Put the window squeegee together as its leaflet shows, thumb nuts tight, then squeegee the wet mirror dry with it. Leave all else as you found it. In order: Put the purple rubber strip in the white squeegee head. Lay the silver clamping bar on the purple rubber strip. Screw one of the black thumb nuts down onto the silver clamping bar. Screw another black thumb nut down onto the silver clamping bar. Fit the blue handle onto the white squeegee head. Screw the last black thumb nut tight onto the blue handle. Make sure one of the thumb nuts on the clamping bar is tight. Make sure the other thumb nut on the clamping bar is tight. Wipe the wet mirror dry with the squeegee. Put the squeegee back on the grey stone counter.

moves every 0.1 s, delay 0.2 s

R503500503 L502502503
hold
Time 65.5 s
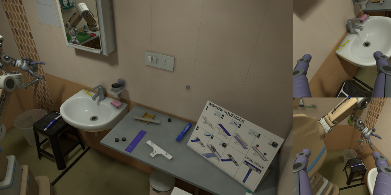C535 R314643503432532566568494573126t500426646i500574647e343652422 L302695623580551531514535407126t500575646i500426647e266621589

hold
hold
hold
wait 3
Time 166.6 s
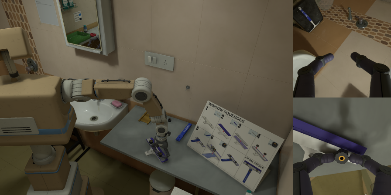C535 R520762477499600500574500433025t500478630i500520631e494640471 L275700578488551585452422540035t500526646i500474646e231694490

Rt500505497i500489495
Rt500508495i500484492
R499499499500512500500t500507496i500487493
R499499499500534499500t500508497i500488495
R499499499500549499500t500507497i500490495
R499499499500553500500i500490496
R499499499500552500500t500506498
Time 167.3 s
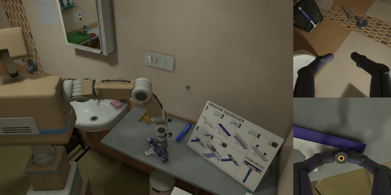C535 R520762477500600500556500417020t500480629i500517630e494641471 L275700578488551585452422540035t500526646i500475646e231694490

R499499499500552500500t500505498i500492497
R499499499500552500500i500493497e500503493
R499499499500553500500t500504498i500494497
R499499499500552500500t500503499i500494498
R499499499500552499500i500495498
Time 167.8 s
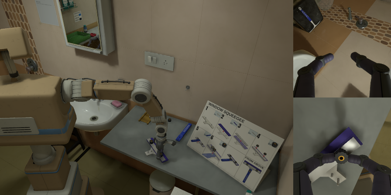C535 R520762477500600500460500408020t500480630i500517630e494641468 L275700578488551585452422540035t500526646i500475646e231694491

R499499500500552499500
R499499499500552500500e500505494
R499499499500551500500
R499499500500551500500
R499499500500552500500e499507491
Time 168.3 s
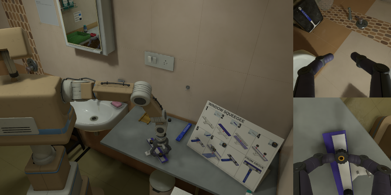C535 R520762477500600500401500484021t500479630i500517630e493642465 L275700578488551585452422540035t500526646i500475646e231694490

R500499500500553500500
R500499499500552500500
R499499499500552500500
R499499500500552500500
R500499499500551500500e496510489
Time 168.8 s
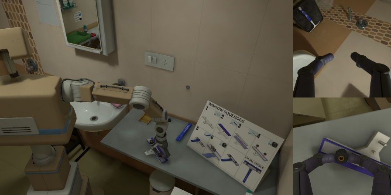C535 R520762477500600500432500574021t500479630i500517630e493645460 L275700577488551585452422540035t500526646i500475646e231694491

R500499499500551500500
R499499499500551500500
R500499500500552499500
R500499499500553499500
R499499499500552500500
